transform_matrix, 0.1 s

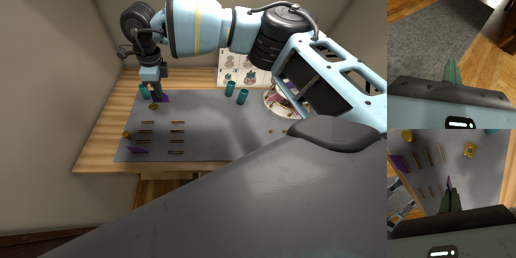R 574 -74 967, 1 1 -100, 91 -41 1, 3. L -161 267 389, -82 0 -57, 0 100 0, 0. Base. Head -25 56. Camera 182 -30 1289, 51 -24 -83, -42 -91 0
right matrix: 0.414 0.910 0.013 0.574 0.910 -0.414 0.007 -0.074 0.012 0.009 -1.000 0.967; gripper: 0.003
left matrix: -0.571 0.005 -0.821 -0.161 0.005 1.000 0.003 0.267 0.821 -0.002 -0.571 0.389; gripper: 0.000
base: 0.000 0.000 0.000
head: -0.437 0.977

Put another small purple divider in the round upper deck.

right matrix: 0.406 0.914 0.002 0.556 0.914 -0.406 0.002 -0.139 0.002 0.001 -1.000 0.982; gripper: 0.000
left matrix: -0.571 0.005 -0.821 -0.161 0.005 1.000 0.003 0.267 0.821 -0.002 -0.571 0.388
